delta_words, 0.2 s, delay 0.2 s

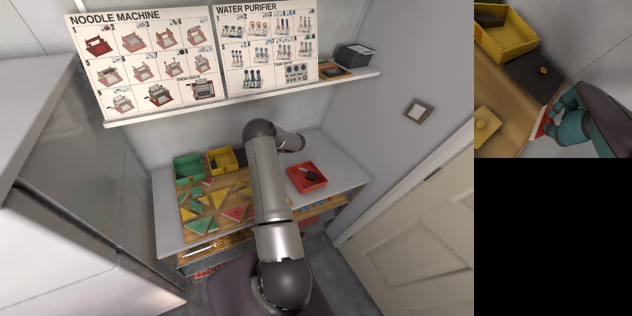R 194 768 694, 0 100 0, -53 0 85, 1, tips 15 36 124, 16 59 125, 7 44 69, -10 41 61, -22 40 55. Base. Camera 1697, 0 74 67, 100 0 0

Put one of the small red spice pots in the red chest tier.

R right 82 up 5 near 19 cw 44 close 1t500505498i501496499m500500501r500500500l500500500 B500500500
